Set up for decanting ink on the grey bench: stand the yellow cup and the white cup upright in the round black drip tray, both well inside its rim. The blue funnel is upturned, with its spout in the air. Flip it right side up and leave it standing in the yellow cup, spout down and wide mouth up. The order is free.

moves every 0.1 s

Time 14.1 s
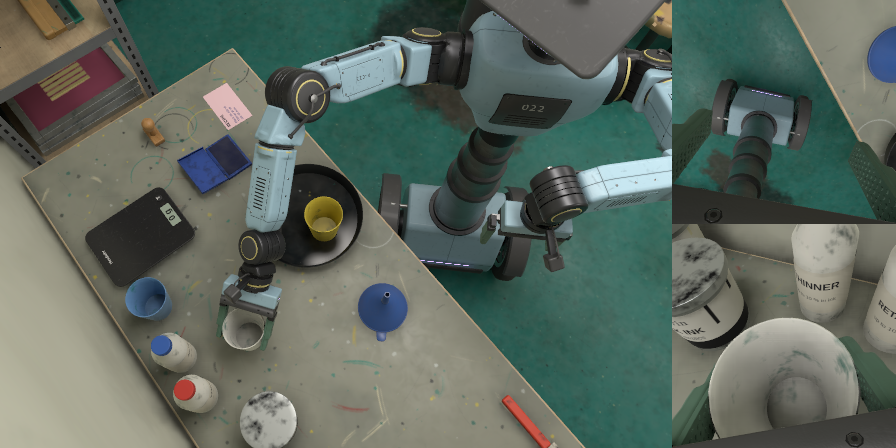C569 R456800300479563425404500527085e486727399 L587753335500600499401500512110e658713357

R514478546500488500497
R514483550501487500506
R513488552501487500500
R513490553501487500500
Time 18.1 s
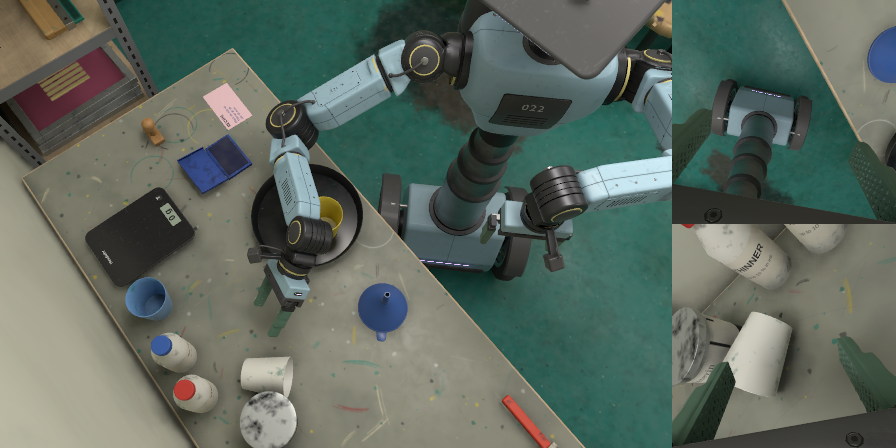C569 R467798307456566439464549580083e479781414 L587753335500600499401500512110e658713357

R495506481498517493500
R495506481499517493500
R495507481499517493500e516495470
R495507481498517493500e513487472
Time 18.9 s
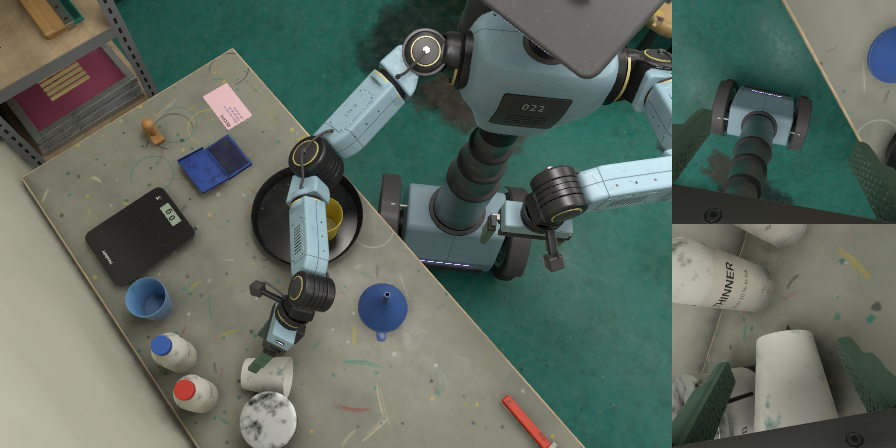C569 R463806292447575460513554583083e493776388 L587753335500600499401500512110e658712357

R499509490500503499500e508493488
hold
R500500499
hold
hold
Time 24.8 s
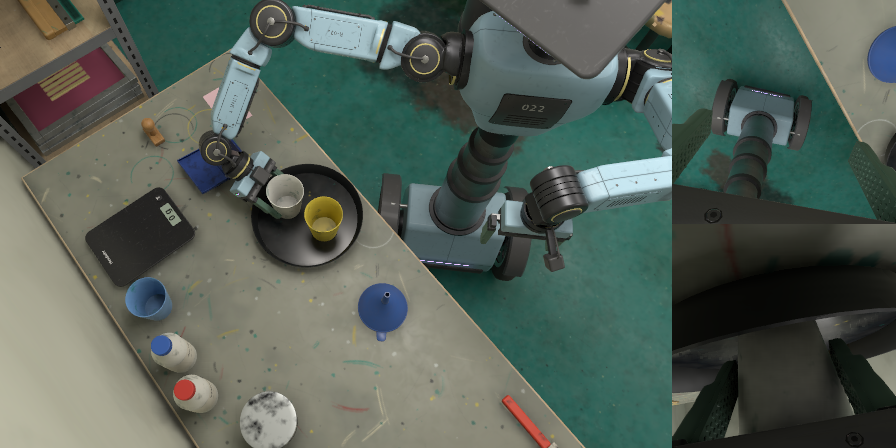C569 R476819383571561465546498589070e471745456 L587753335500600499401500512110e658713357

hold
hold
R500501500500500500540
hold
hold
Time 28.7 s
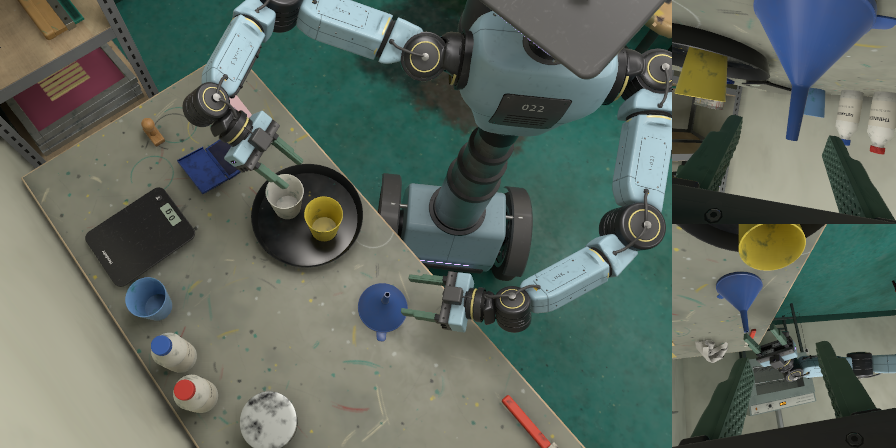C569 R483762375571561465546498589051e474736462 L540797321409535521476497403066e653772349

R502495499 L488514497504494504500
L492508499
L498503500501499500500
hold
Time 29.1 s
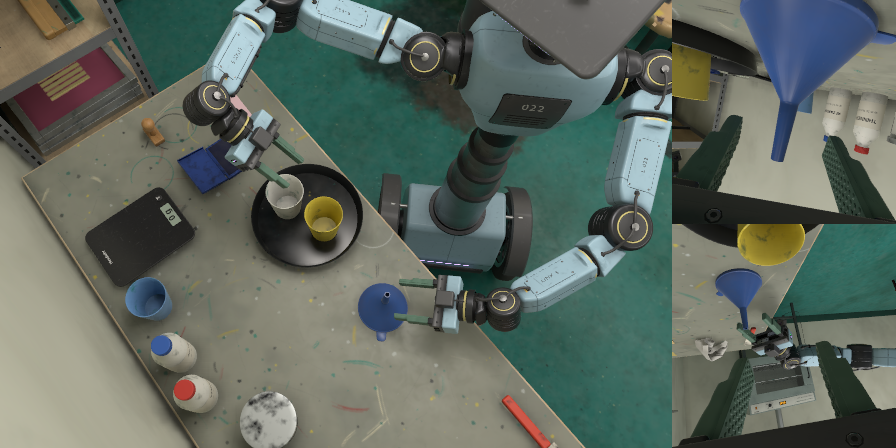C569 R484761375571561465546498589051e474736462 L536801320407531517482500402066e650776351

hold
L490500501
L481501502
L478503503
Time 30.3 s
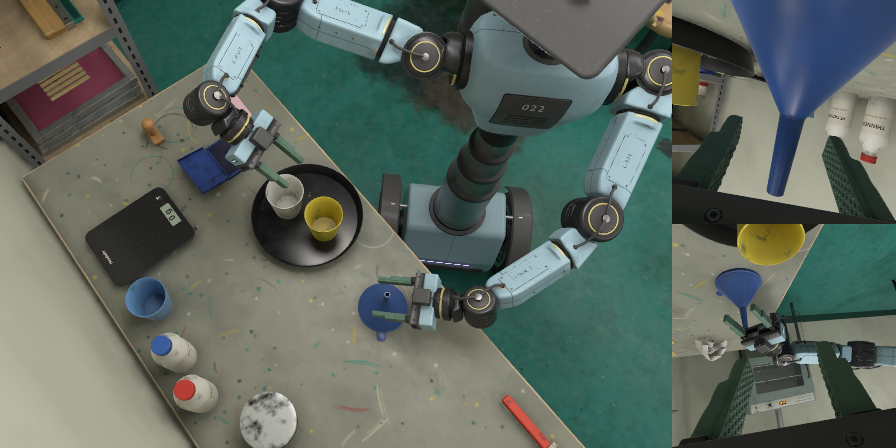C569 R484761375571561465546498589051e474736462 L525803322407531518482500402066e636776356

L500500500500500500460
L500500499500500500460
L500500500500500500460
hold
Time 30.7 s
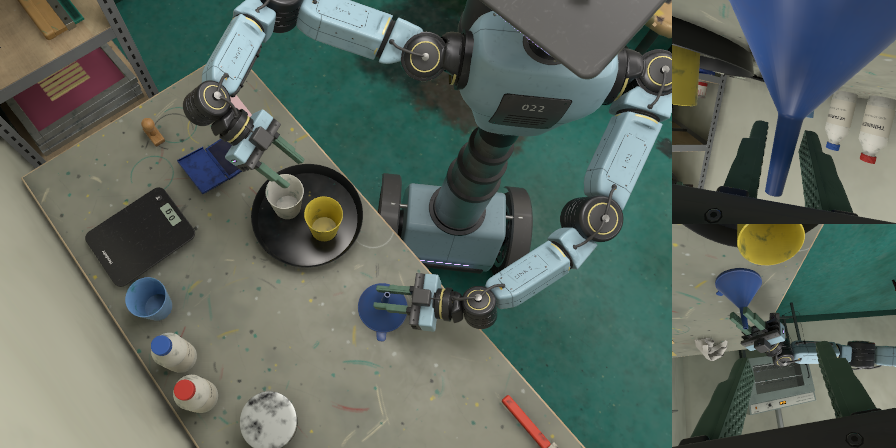C569 R484761375571561465546498589051e474736462 L525803322407531518482500402020e636776356

L500500500
hold
hold
hold
R500498499 L500492501
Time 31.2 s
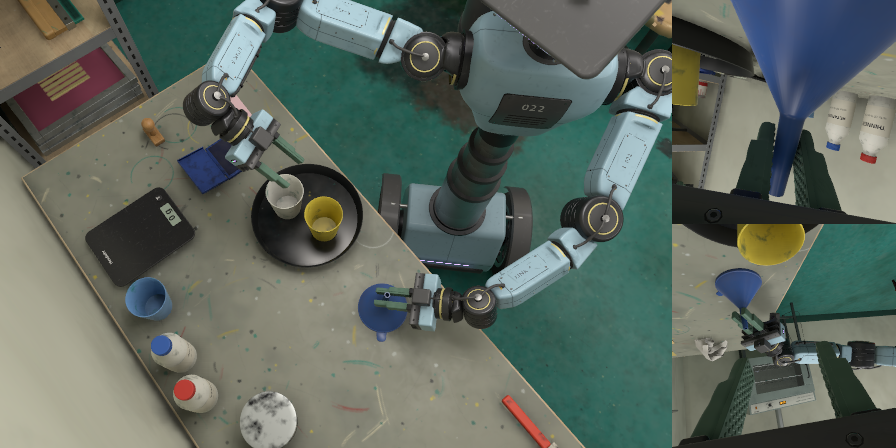C569 R484761375571561465546498589051e474736462 L525803322407531518482500402016e636776356

R500497499 L499483501
R500495499500501500500 L497473504500500501500
R499492498501502499500 L494466509500500503500
R499487494504504499500 L489464519501500508500
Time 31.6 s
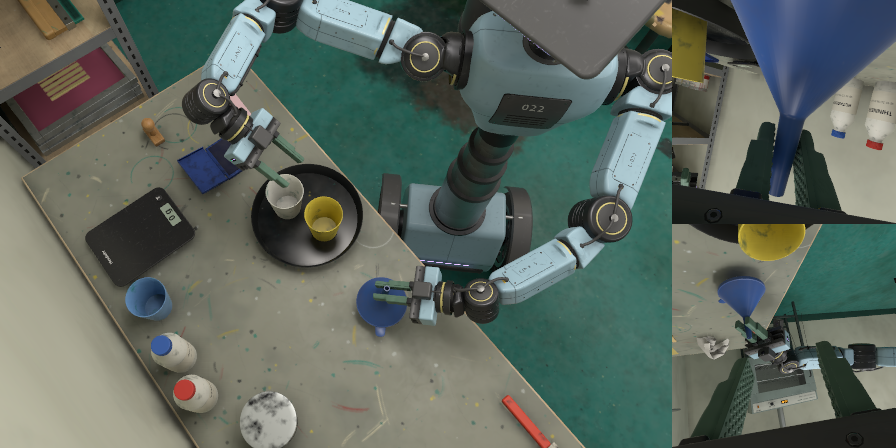C569 R483758374571561464547497588051e474736462 L523792324406530518482500402016e639771353

R500485489507507498500 L484468527502500513500
R502484485509509498500 L483479530503500516500
R503485483510510498500 L484489528504500516500
R505488482510510498500 L489496521505500514500
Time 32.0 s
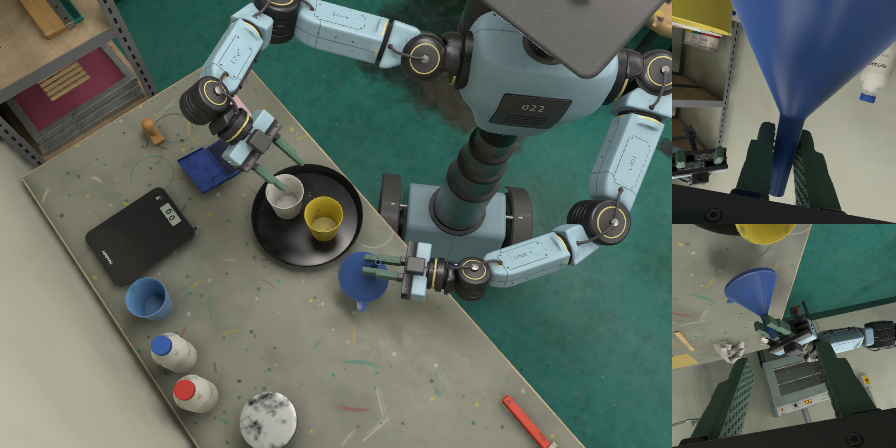C569 R484752368568563464557485581051e472738455 L517782336402509518482500402016e639778355

R506492482509510498500 L494500513508499510500
R507496484507508498500 L498501506522499502500
R506499488505505499500 L500500502537501495500
R505500491503504499500 L500500500544501492500
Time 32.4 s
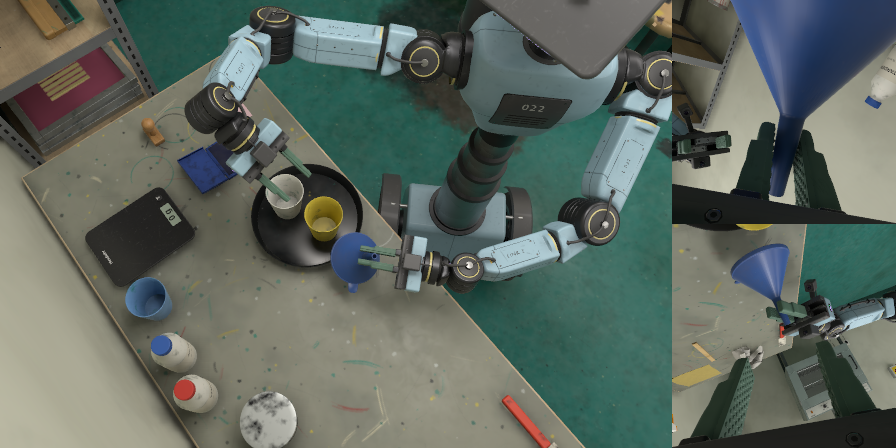C569 R487750362566566463565475572051e470746447 L515782339402498518482530406016e638784358

R505501492503504499500 L500501500544501492500
R506502493503503499500 L500500501544501492500e502489495
R506502492502503499500 L500500499545501491500
R506503492502503500500 L500500499545501491500
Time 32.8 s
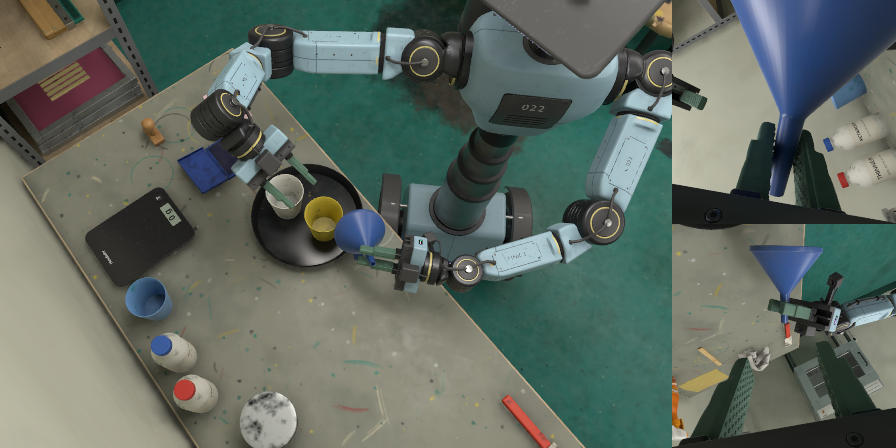C569 R489751359565567463568471567051e469751442 L515782339402498519488583446016e639780356

R507504493502502500500 L501500500545500492500
R508505493503502499500 L501500500545500492500
R507506493503502499500 L500500500544501491500
R508507493502502500500 L499500500545501491500
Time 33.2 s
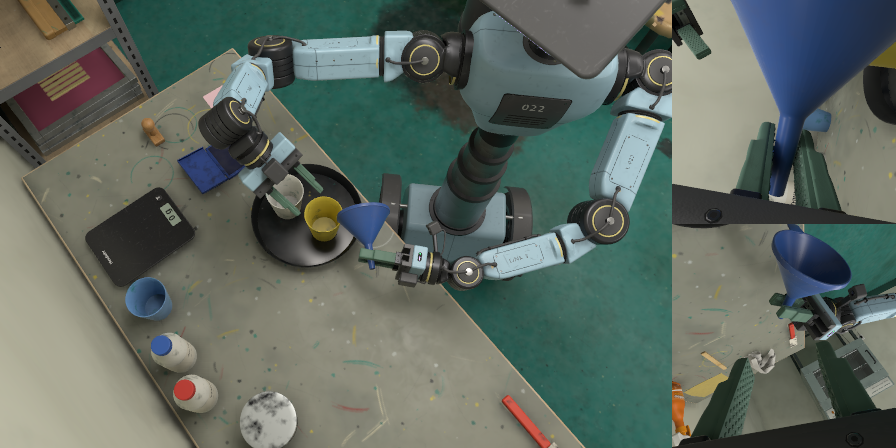C569 R492752356564567463570468564051e469755438 L515782339402498518500600509016e640776355

R509508493502502500500 L500500500545501492500
R510509492502502499500 L500500500542501493500
R511510491501502499500 L500500499539501493500
R511512492501501500500 L500500500529500494500
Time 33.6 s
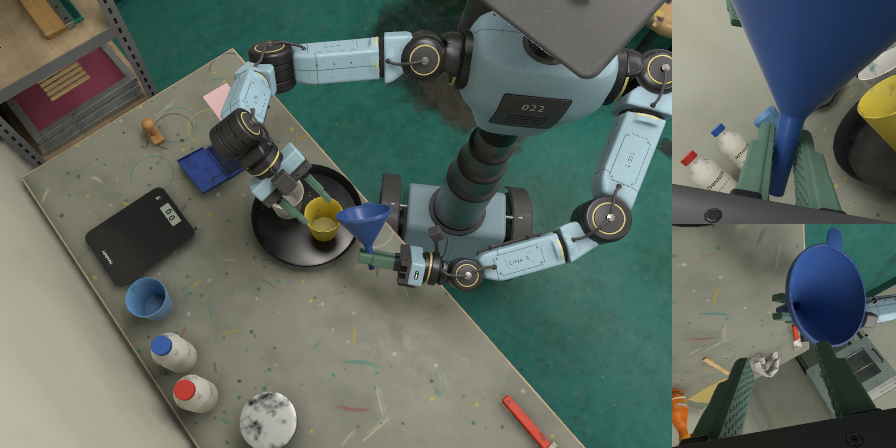C569 R496756352563568463572466561051e470757437 L515782339402498518511574566016e639773354

R510511494 L500500500519500496500
R507507496 L500500500510500498500
L500500500
hold
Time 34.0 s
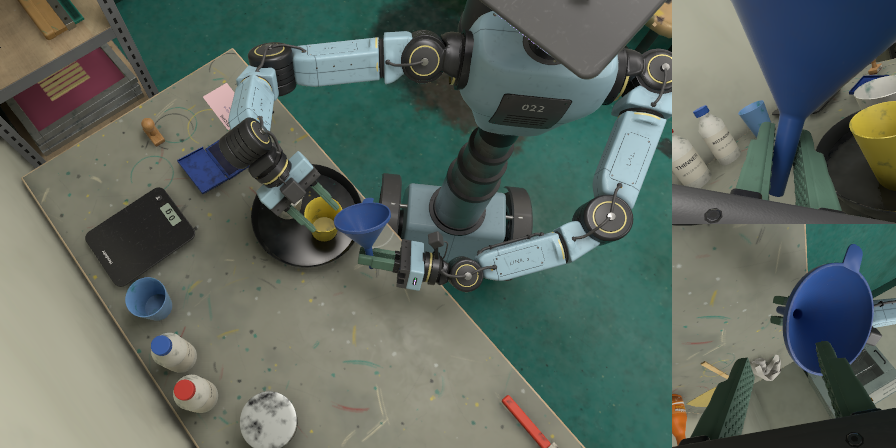C569 R499760350563568463572466560051e470758436 L515782339402498518513561579016e639771353

hold
R508507496500500499500
R516515492500499499500
R518518491501498499500
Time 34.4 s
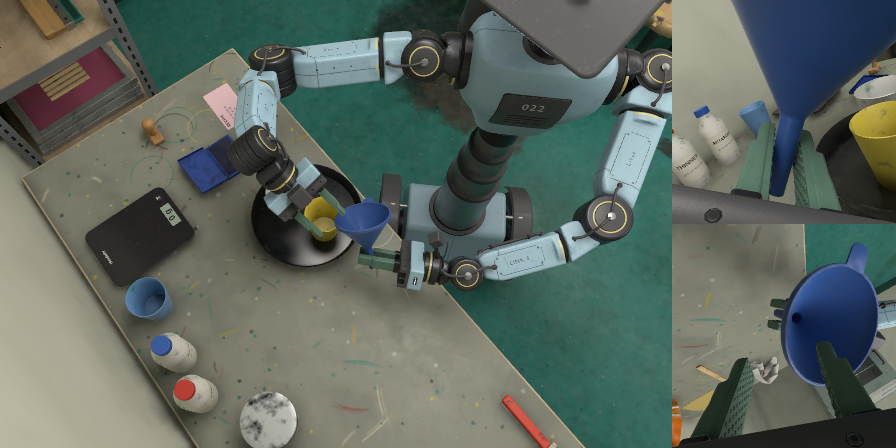C569 R503764348564568464571465561051e470759435 L515782339402498518513561578016e639771353

R515515492
R512513494500500499500
R510511495
R506506497
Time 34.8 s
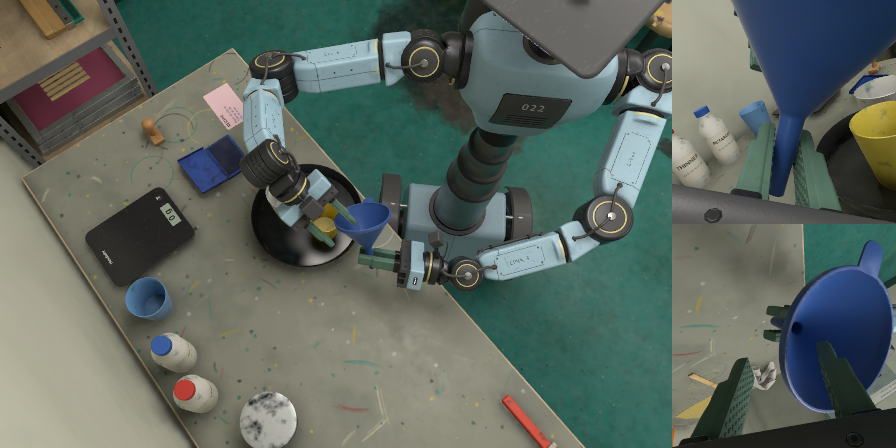C569 R508769346565567465570464561051e470762433 L515782339402498518513561578016e639771353

hold
hold
R499499500500500500460
R500499500500500500460
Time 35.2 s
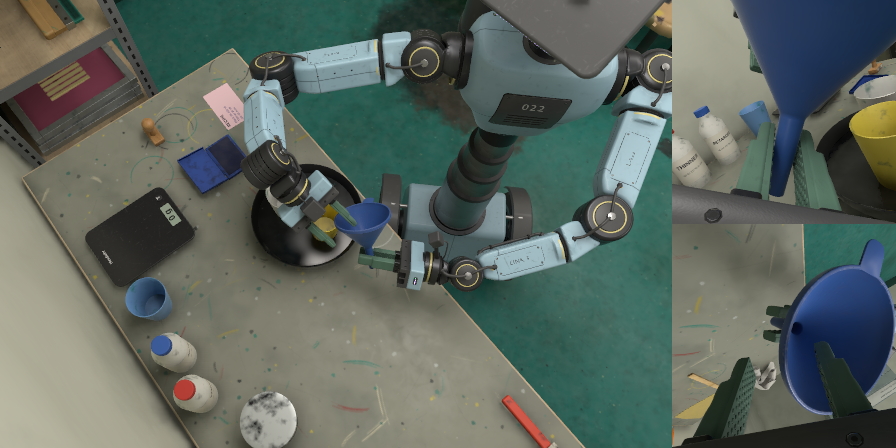C569 R508769346565567465570464561041e470762433 L515782339402498518513561578016e639771353

R500500500500500500460
R500500500500500500466
hold
hold
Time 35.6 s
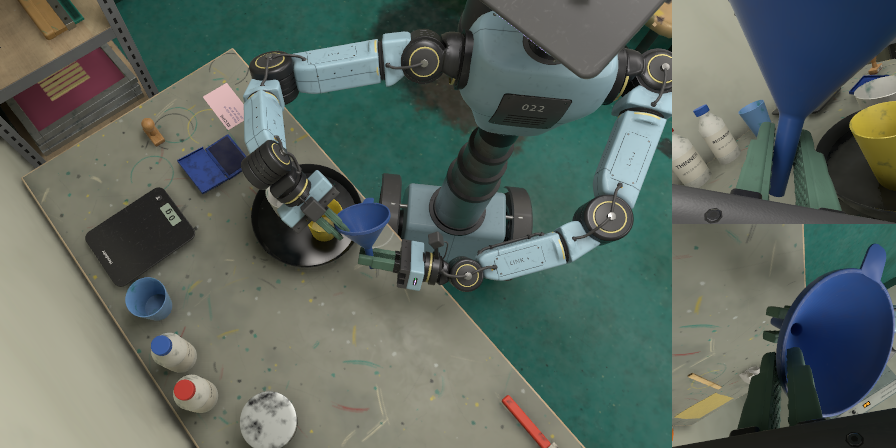C569 R508769346565568465570464561007e470762433 L515782339402498518513560579016e639771353

hold
hold
L500500501499501501534
hold
hold
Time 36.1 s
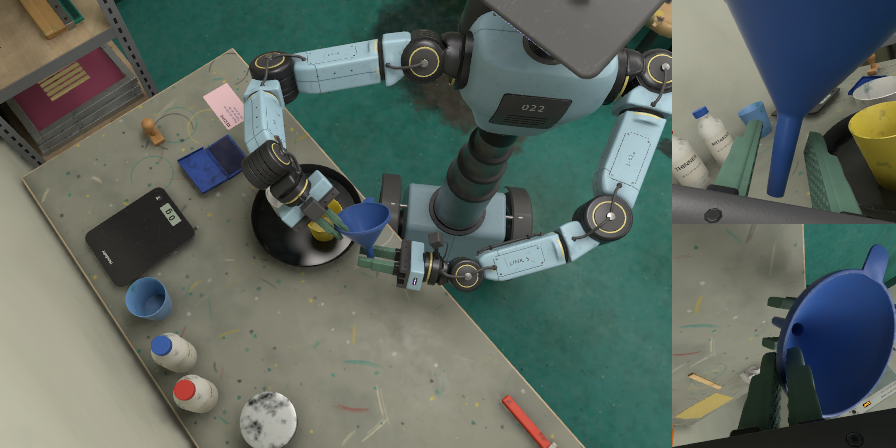C569 R508769346565567465570464561007e470762433 L515782339402498519513561578042e639772353

hold
hold
hold
L508500498
R499499501 L522500496
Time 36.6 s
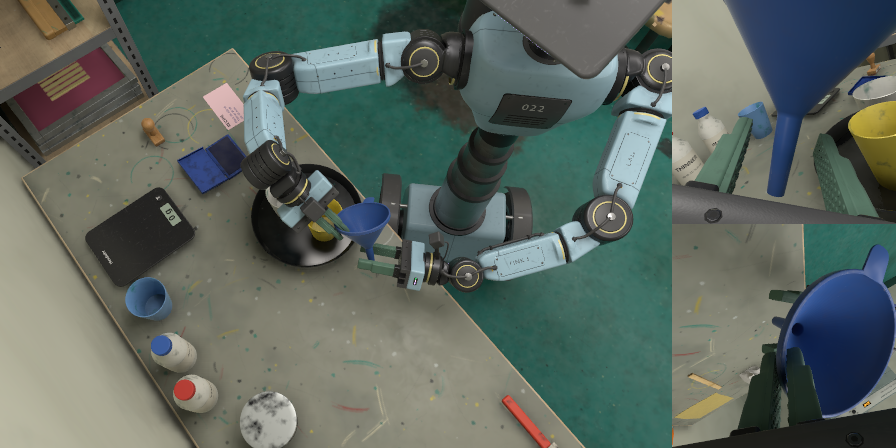C569 R508769346565567465570464561007e470762433 L516782339402498519513561578050e640772353

R497495503501500501500 L537498493
R494487508504500502500 L547496492
R488479514509501503500 L547494493500500500500
R483472519514501504500 L541493494
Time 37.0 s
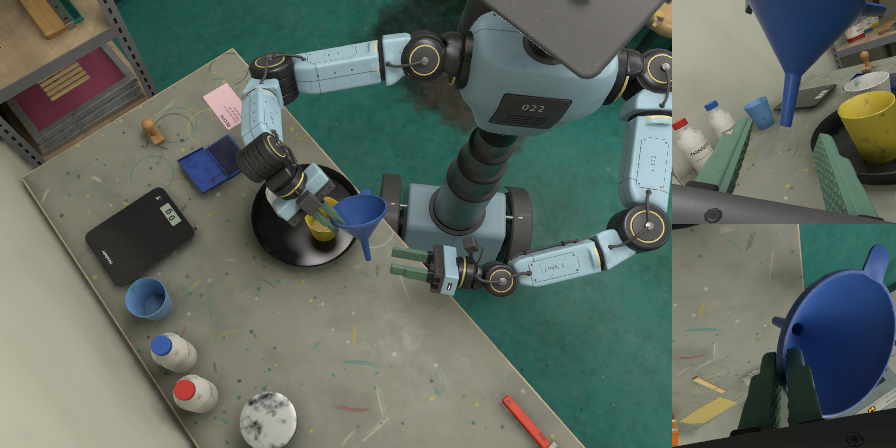C569 R505764349563571469572462558007e470761431 L534781336402498518513561578050e659771348

R480470521517501505500e503492474 L530494495e530490496
R480473522518501506500e503484476 L519496497
R483481519515500506500e501477488 L509498499e508496499
R488490513511500505500e499476500 Le503499500
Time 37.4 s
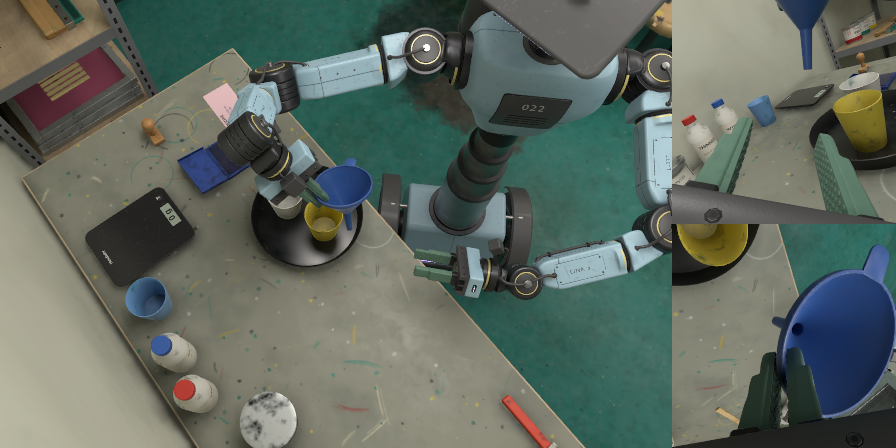C569 R497753358557581487576455548007e471755423 L543779334402498518513561578050e668768347

R491495509508500503500e499478507 L501500500e501500500
R493497508507500502500e500478508
R493497508506501502500e500478510 L500500500
R491500508506501502500e500480508
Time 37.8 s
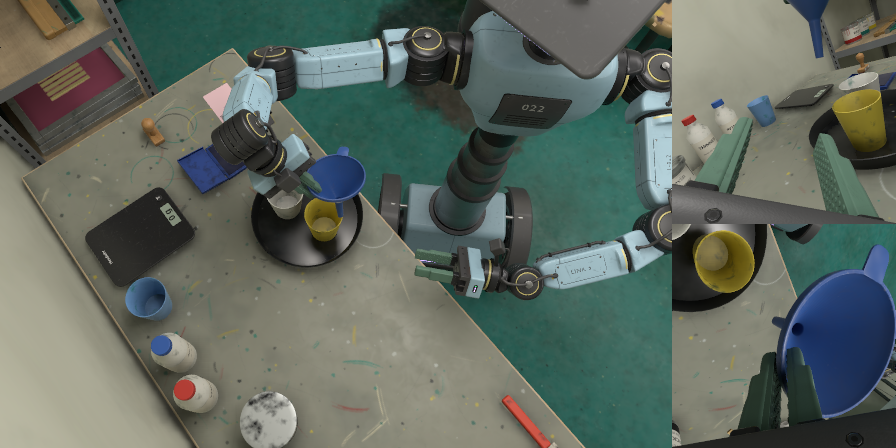C569 R494751361553585496578454543007e471745426 L544779334402498518513561578050e668768347

R490506509508501503500e501481509
R490512509510500503500e501483506
R490515510511501504500e502483507
R491525509511501504500e501491506
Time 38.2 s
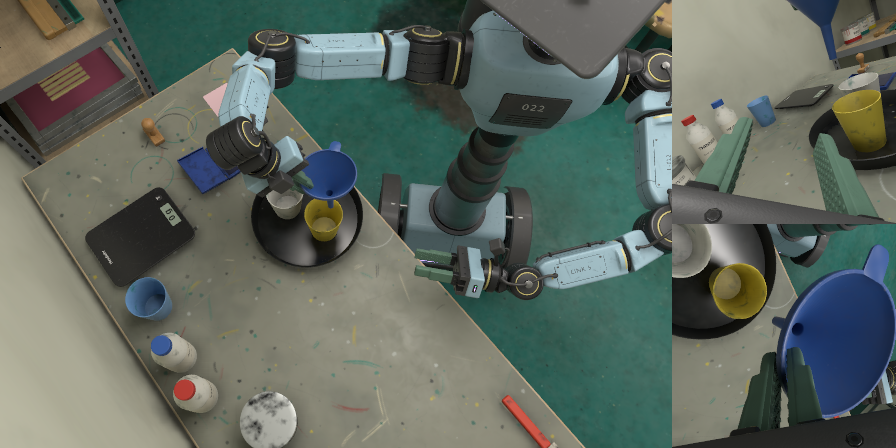C569 R490755365549587507580452536007e472738429 L544779334402498518513561578050e668768347

R492538507510501504500
R494540504507500503500
R497533502504500501500
R500518501
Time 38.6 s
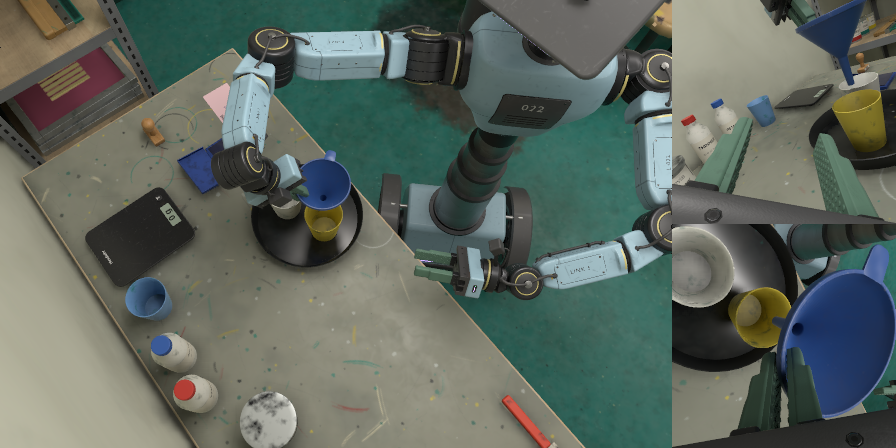C569 R487770367546587516582451530007e471741430 L544779334402498518513561578050e668768347

hold
R500501500
hold
hold
R500510499500500501500
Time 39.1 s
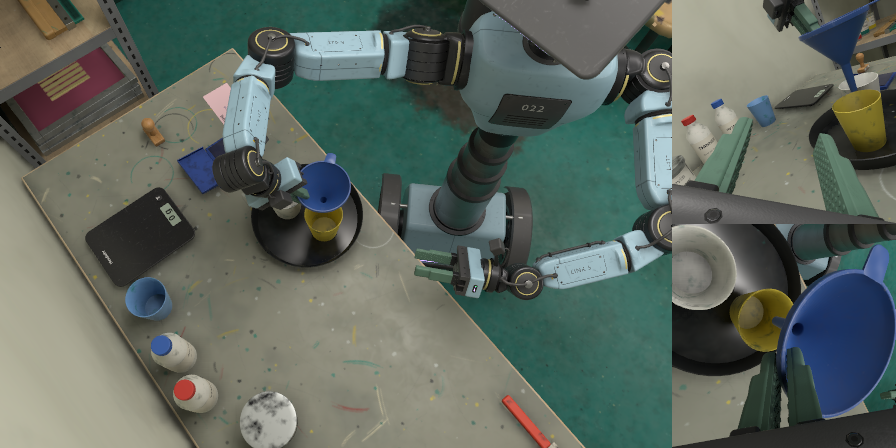C569 R488772367546587516582451530007e471741431 L544779334402498518513561578050e668768347

R500523499
R500535499499500501500
R500542499
R500541499
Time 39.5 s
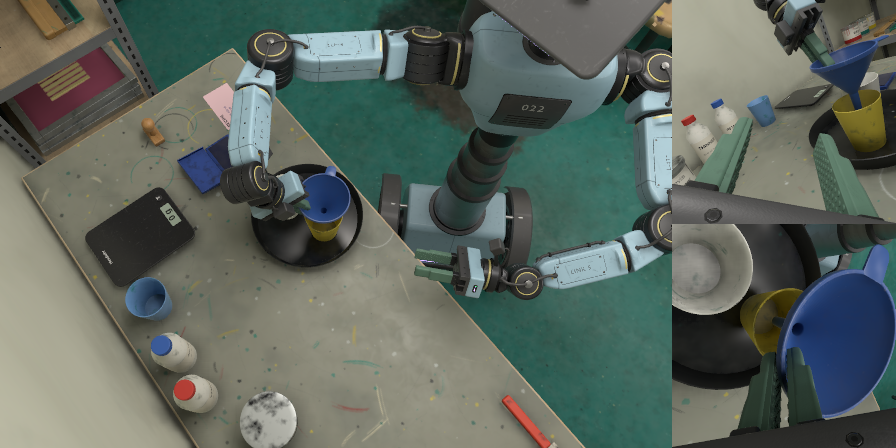C569 R488788367545588515583453530007e470745432 L544779334402498518513561578050e668768347

R500534499
R499525499
R499516500
R500511500
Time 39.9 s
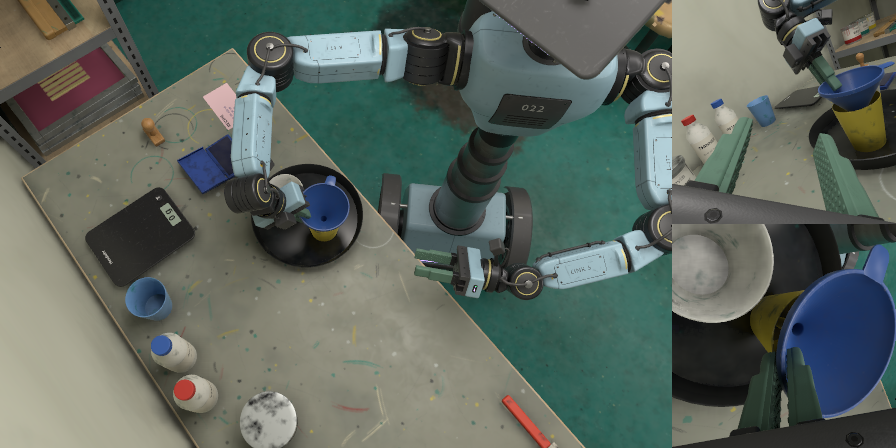C569 R488797366545588515583453530007e470748433 L544779334402498518513561578050e668768347

R500509500
R500506500
hold
hold
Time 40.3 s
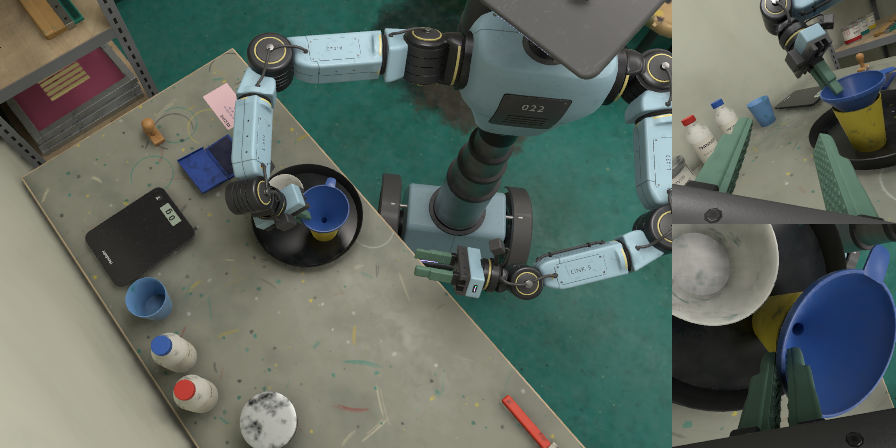C569 R488799366545588515583452530007e470748433 L544779334402498518513561578050e668768347

R500501500500500501517
hold
hold
hold
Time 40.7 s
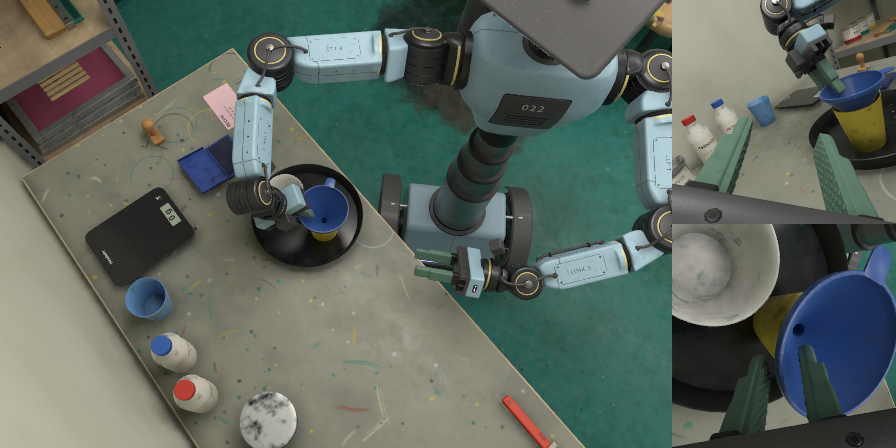C569 R488800366545588515583453530024e470748433 L544779334402498518513561578050e668768347

R499497499
R496489498
R493481498
R491473498
